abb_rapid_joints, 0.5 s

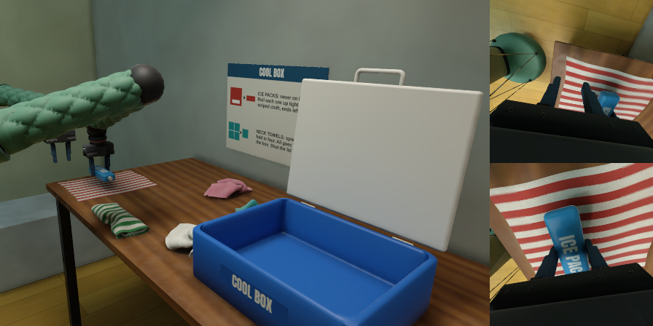R joints 111 20 -114 110 -77 68 1, 664 63 59, 0 0 -100, 99 -13 0, 50. L joints 104 53 -99 132 97 -86 -21, 564 178 112, 0 0 -100, 99 -16 0, 41. Torso joints 531. Camera -76 -1317 525, 74 61 -27, 64 -77 3
T_ROB_R: MoveAbsJ [110.9,20.2,-114.4,110.1,-77.0,68.0,1.0], vmax, fine, tool0;
T_ROB_R: g_MoveTo 49.6;
T_ROB_L: MoveAbsJ [103.5,53.4,-99.2,132.3,96.6,-85.8,-21.1], vmax, fine, tool0;
T_ROB_L: g_MoveTo 40.7;
Set_torso [530.9];

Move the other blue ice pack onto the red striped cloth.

T_ROB_R: MoveAbsJ [109.2,19.6,-115.5,110.2,-79.0,66.7,3.3], vmax, fine, tool0;
T_ROB_R: g_MoveTo 40.1;
